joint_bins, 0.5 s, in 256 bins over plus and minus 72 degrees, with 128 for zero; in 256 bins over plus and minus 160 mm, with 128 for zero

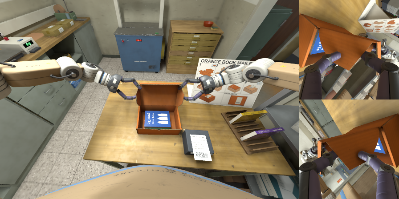R joints 90 48 -111 81 -24 46 -92, 458 -175 1058, 1 85 -53, -54 -44 -72, 38, tips 0 -29 146, 0 26 146. L joints 89 34 -110 81 -19 37 -83, 462 69 1057, -2 -85 -53, 53 -46 72, 37, tips 0 29 146, 0 -24 146. Torso joints 603. Base. Head 0 52. Camera 93 -1 1466, 62 0 -79, 0 -100 0

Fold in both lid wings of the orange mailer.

100 128 146 110 152 154 130 94 128 123 128 128 134 128 102 131 143 115 152 148 124 95 128 133 128 128 121 128 128 128 128 128 128 128
